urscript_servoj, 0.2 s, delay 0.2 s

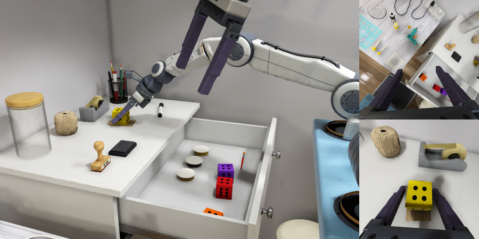R joints 12 67 50 38 25 129, 1029 -275 187, 70 12 -71, 17 -99 0, 66. L joints 2 -18 110 0 64 -136, 601 194 489, 39 1 -92, 67 -69 27, 80. Torso joints 667. Camera 443 724 622, 31 -88 -37, -95 -33 0
servoj([0.2019, 1.1760, 0.8687, 0.6574, 0.4315, 2.2582]) # right
rq_move(45) # right
servoj([0.0294, -0.3094, 1.9280, -0.0003, 1.1216, -2.3659]) # left
rq_move(0) # left
set_torso([0.667])

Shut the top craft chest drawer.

servoj([0.2140, 1.0575, 1.0181, 0.7140, 0.4141, 2.1900]) # right
servoj([0.0297, -0.3102, 1.9289, -0.0001, 1.1214, -2.3661]) # left
